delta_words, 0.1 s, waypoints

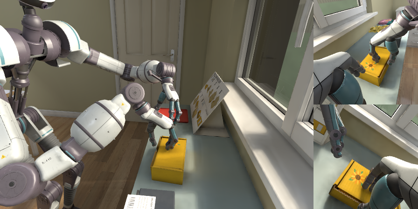R 26 463 676, 0 100 0, 98 0 -20, 39, tips 21 28 153, 30 86 155, 6 89 154. L 41 417 850, -28 94 -21, -59 0 81, 119, tips 21 14 152, 30 -129 154, 6 -130 155. Base. Camera 1346, 1 39 92, 100 -1 0

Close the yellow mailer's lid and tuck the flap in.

R left 3 down 15 tipnear 3 tipright 13 open 2t500501500i501508501m500498500 L right 1 down 1 cw 1t500500500i500500501m500500500 B500500500
